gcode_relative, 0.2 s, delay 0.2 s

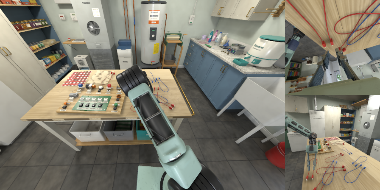R 552 47 87, -8 -67 -74, 99 -11 -1, 26. Base. Camera 3 140 678, 73 5 -68, 6 -100 0

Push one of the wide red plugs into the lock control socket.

G91 G1 X0.4 Y-0.2 Z-0.4
